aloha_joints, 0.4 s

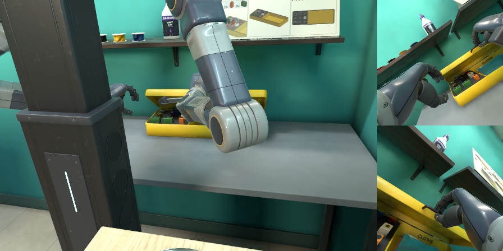R joints -39 -32 6 107 63 37 -57, 422 -135 197, 85 3 -53, 53 2 85, 4, tips 15 37 124, 24 56 126, 7 55 125, -10 41 61, -22 40 56. L joints -28 -53 -13 119 -120 -31 121, 296 94 173, 66 -16 -73, -73 9 -68, 39, tips 15 -20 124, 24 -74 126, 6 -74 125, -10 -40 66, -21 -39 59. Torso joints 610. Base. Camera -551 -370 480, 88 27 -39, 26 -96 -6
[-0.489, -0.921, -0.223, 2.075, -2.098, -0.543, 2.113, 0.40, 0.015, -0.020, 0.124, 0.024, -0.074, 0.126, 0.006, -0.074, 0.125, -0.010, -0.040, 0.066, -0.021, -0.039, 0.059, -0.681, -0.560, 0.104, 1.870, 1.101, 0.644, -0.996, 0.04, 0.015, 0.037, 0.124, 0.024, 0.056, 0.126, 0.007, 0.055, 0.125, -0.010, 0.041, 0.061, -0.022, 0.040, 0.056, 0.610, 0.000, 0.000, 0.000]

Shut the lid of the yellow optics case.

[-0.488, -0.921, -0.224, 2.076, -2.098, -0.542, 2.111, 0.40, 0.015, -0.020, 0.124, 0.024, -0.073, 0.126, 0.006, -0.073, 0.125, -0.010, -0.040, 0.066, -0.021, -0.039, 0.059, -0.704, -0.580, 0.092, 1.836, 1.094, 0.685, -0.965, 0.00, 0.016, 0.049, 0.120, 0.023, 0.047, 0.123, 0.006, 0.048, 0.123, -0.010, 0.041, 0.059, -0.021, 0.041, 0.054, 0.610, 0.000, 0.000, 0.000]
